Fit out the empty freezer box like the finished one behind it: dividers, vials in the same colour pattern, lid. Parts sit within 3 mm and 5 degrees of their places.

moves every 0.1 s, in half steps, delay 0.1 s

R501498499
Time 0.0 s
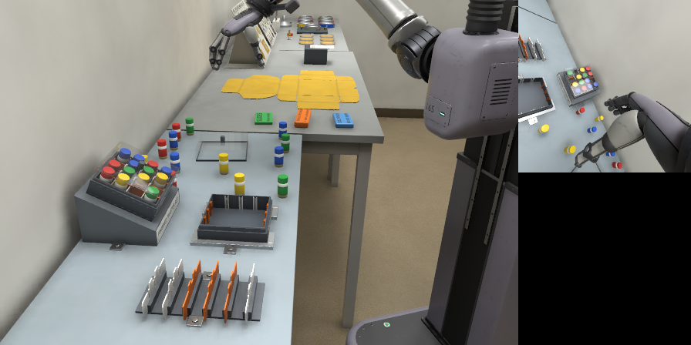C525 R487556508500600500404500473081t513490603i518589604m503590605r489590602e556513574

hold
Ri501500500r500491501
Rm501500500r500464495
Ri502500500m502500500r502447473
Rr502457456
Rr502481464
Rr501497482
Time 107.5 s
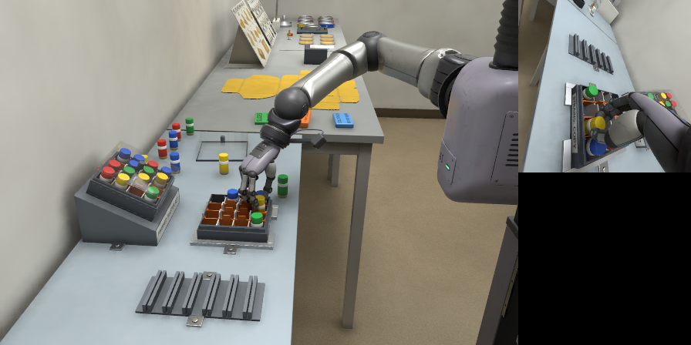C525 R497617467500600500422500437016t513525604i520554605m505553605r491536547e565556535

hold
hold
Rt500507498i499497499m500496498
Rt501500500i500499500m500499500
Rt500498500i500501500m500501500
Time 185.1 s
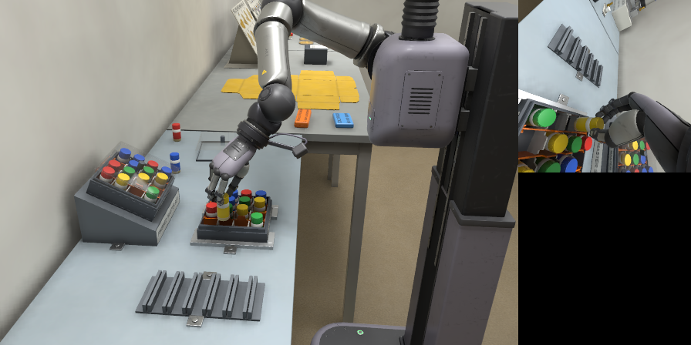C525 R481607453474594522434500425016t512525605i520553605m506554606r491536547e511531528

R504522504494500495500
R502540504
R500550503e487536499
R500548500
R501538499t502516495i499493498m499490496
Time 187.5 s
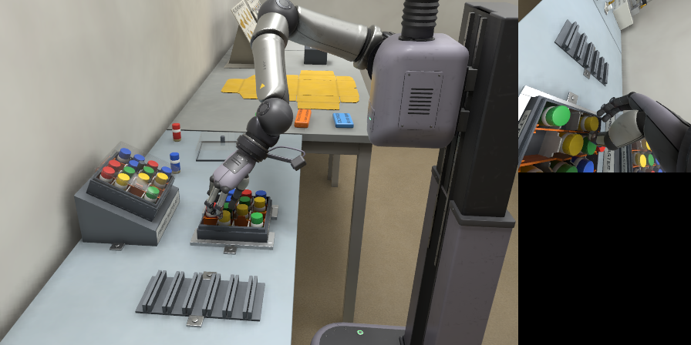C525 R480613454477595520433499426026t512520605i520558605m505559605r491534554e509535530

R469478602487538502500r500500501e510494585
R463496615487542502500
R462502619486544501500
R460502621486544501500
R463502621487544502500
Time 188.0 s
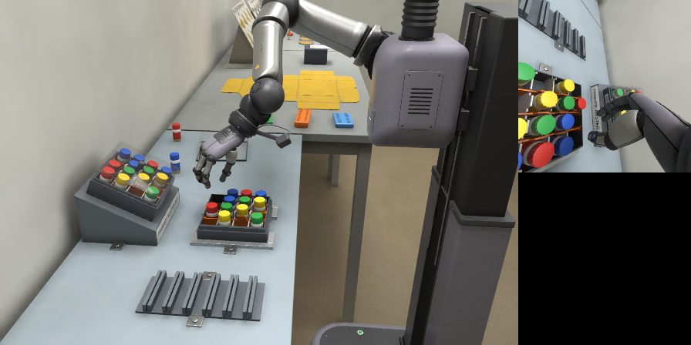C525 R473608477481597516414492449026t512520605i520558605m505558605r491534555e513533551

R463502621487544502500
R462502619489546501500e529514578
R462502619489546501500
R462502619490546499500
R462502619490544499500
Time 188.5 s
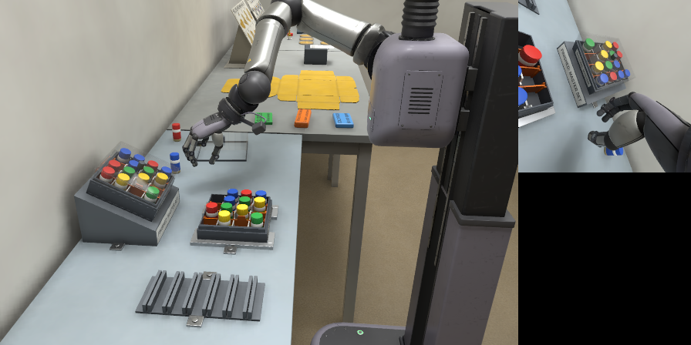C525 R464609503485598512403488481026t512520605i520558605m505558605r491534555e519536567

R463502618490544499500
R463502618490544499500
R462502619490546499500e532518545
R462500619491546498500e529518540
R462502619491546498500e524518533
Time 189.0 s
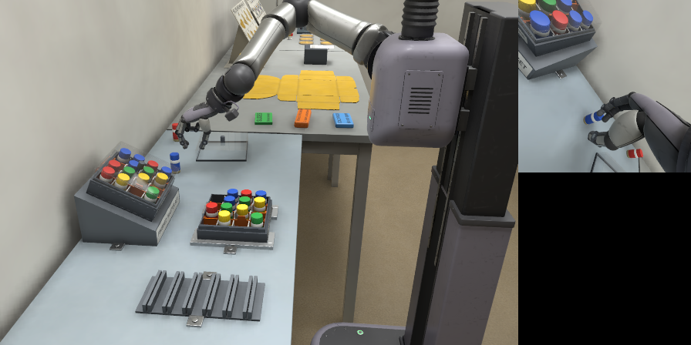C525 R456609529490599508402489515026t512520605i520558605m505558605r491534555e526539578

R461500616491546498500e520514526
R461502616493546496500e515512519
R460500618493546496500e509514514
R462502619493546496500
R462500619494546497500
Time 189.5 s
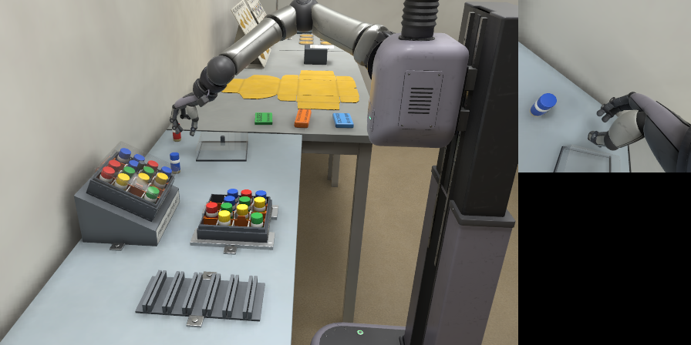C525 R448610552495600505411493544026t512520605i520558605m505558605r491534555e529541582

R463500618496546496500
R461500616496544496500
R464502611496542496500
R473508586497534497500
R484512556499522499500
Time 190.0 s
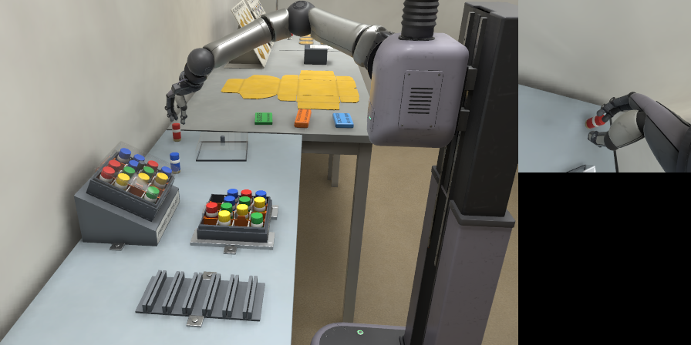C525 R439611579499600501432499574026t512520605i520558605m505558605r491534555e526545580

R493514526e488520495
R498510509500504500500
hold
hold
hold
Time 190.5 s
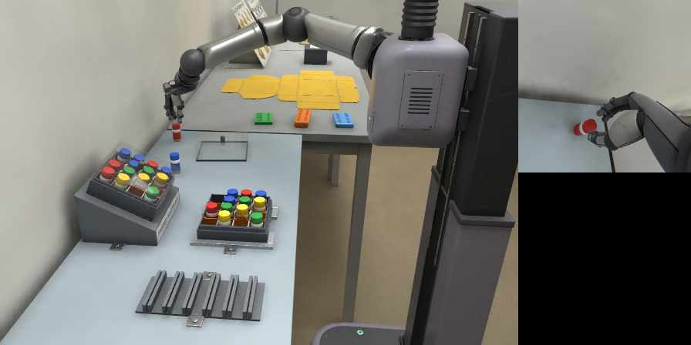C525 R438613585500600500438500578026t512520605i520558605m505558605r491534555e524547579

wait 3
R501496496
hold
hold
R503498497
hold
hold
R501508499
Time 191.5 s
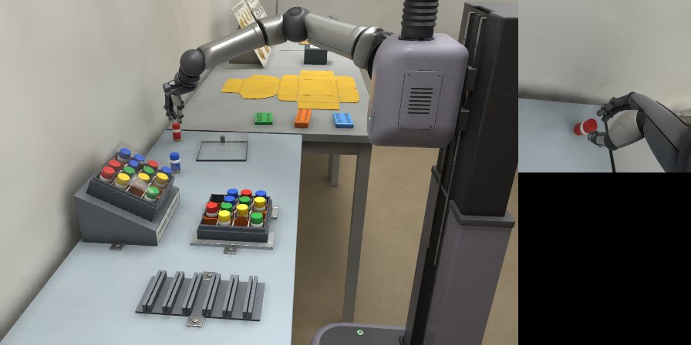C525 R438613584500600500438500578026t512520605i520558605m505558605r491534555e524547579

R500518497
R499526499
R499526499
R499518499
hold
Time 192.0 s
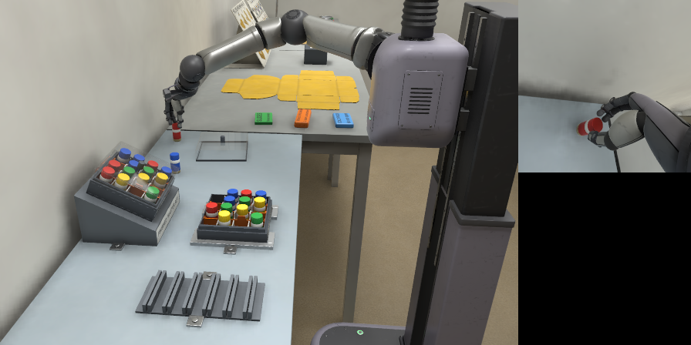C525 R437618584500600500438500578026t512520605i520558605m505558605r491534555e524549579

hold
hold
Rt501506500i500495500m500496500
Rt501507500
Ri500494500m500495500
Rt500501500i500498500m500495500
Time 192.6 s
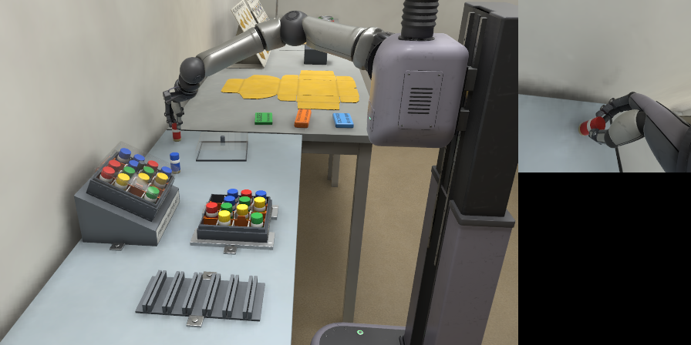C525 R437618584500600500438500578019t513524605i521555606m505555605r491534555e523549578

Rt500506498i499497499m500498499
Rt501513496i499495498m500497498r500500498
R503496497t502518494i499493497m500495497
R503480497t502515495r500500497
R503458494500498500500i498492498m500493498
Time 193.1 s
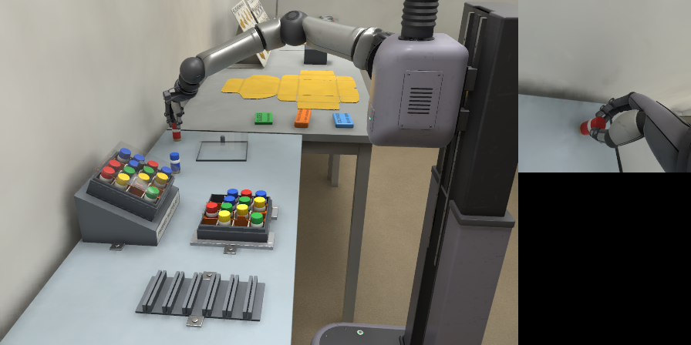C525 R437618584500600500438500578016t513526604i521554605m505555605r491534554e523549578

R507432477500492500500t501514496r500500498
R513418453500484500500r500500498e523460513
R524430417500472500500e526462516
R532454388500462500500r500500498e525470514
R536478368500456500500e519476509
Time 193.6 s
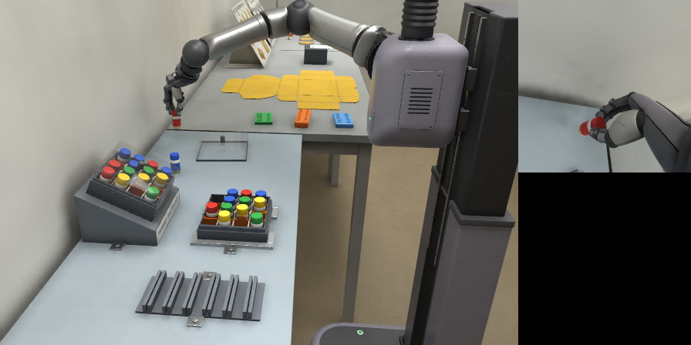C525 R440605575500600500430500571016t513525604i520554605m505554605r491534551e527543580

R537488361500452500500r500501498e509484502
R539490359500452500500
R540490358500452500500
R539490359500452500500r500501498
R539490359499452499500e483486477
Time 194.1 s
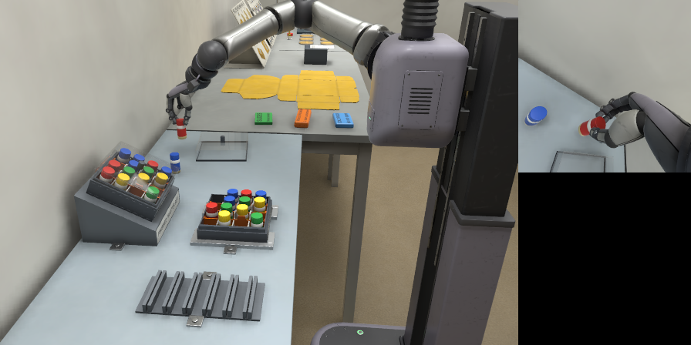C525 R449602543499600501408499540016t513525604i520554605m505554605r491535548e528537579

R539490359499452499500e479488473
R539490359499452499500e476490467
R539490359500452500500e471490460
R539490359500452500500
R539490359500452500500
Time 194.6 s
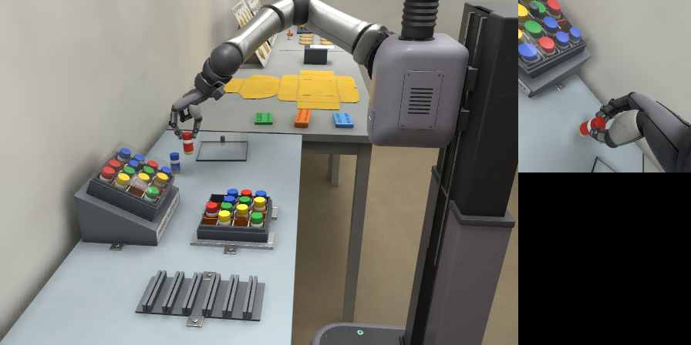C525 R457601514500600500400500505016t513525604i520554605m505554605r491536547e523535572

R540492361500452500500
R539490359500452500500e466494439
R539490359500452500500
R539490359499452499500
R539492359499452499500
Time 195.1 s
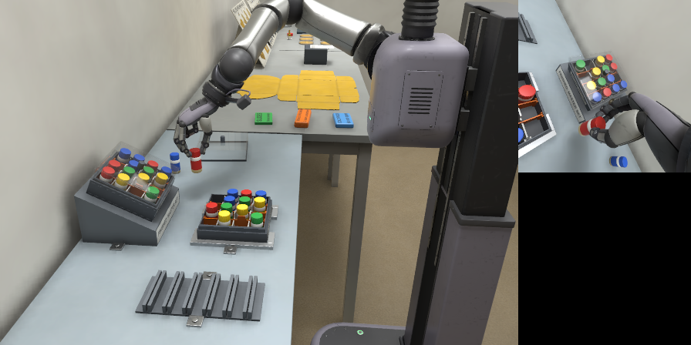C525 R465599484500600501405500470016t513525604i520554605m505554605r491536547e515533558

R537490361500452500500e471506422
R538494364500452500500
R534512382500458500500
R527532408500468500500
R517546443499480501500
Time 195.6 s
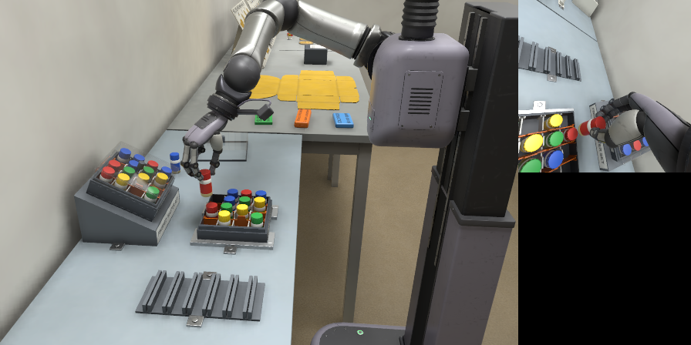C525 R472599459500600501418501442016t513525604i520554605m505554605r491536547e511534544

R509546473
R502534491
R500520500
R500508500
hold
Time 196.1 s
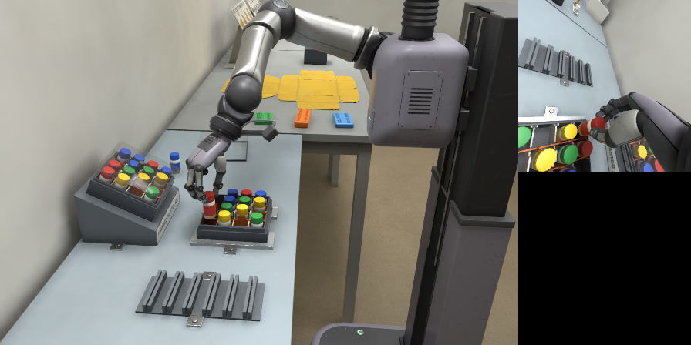C525 R473607454500600500422500437016t513525604i520554605m505554605r491536547e508538538

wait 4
R501500501
hold
hold
hold
R501512501497500500500e496516507
R500524503494500503500t501514496m500493497r500501500
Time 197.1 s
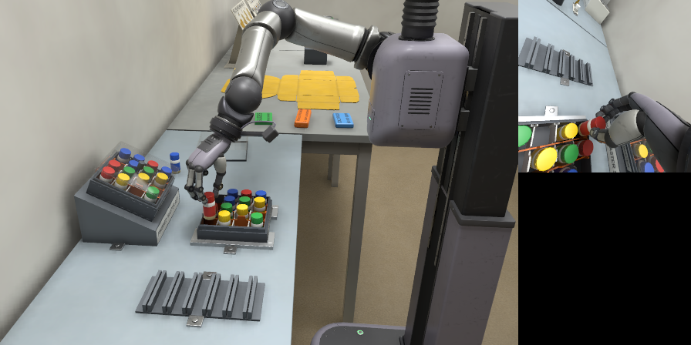C525 R473607454499600500422500437016t513525604i520554605m505554605r491536547e508539538

R500542503
R501550501
R503548500
R503536497
hold
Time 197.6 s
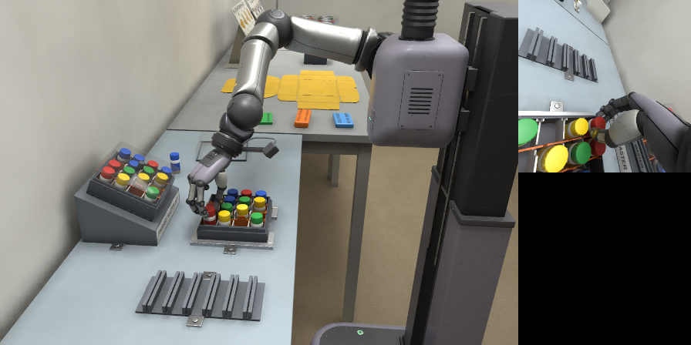C525 R473616454498600498422497437016t513525605i520554605m505554605r491537547e507544539

hold
hold
Rt500511497i500495499m500495498
Rt500504499i500498499m500498499
Rt500499500i500501500m500501500
Rt500498500i499502500m500502500
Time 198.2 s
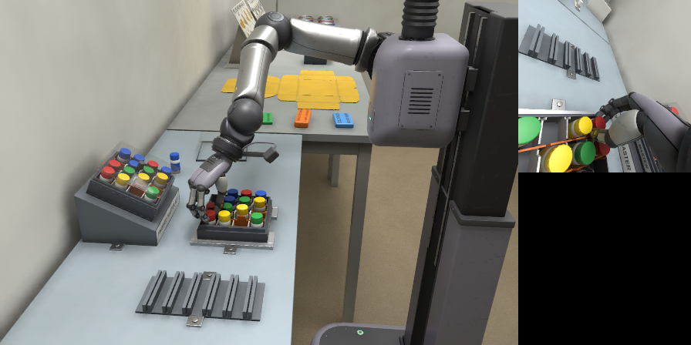C525 R473618454498600498422497437017t512525605i521554606m505555605r491537547e507545538

Rt500497500i499503500m500503500
Rt500497500i500504500m500503500
R500500500
Rt500498500r500499504
R500496500r500497505
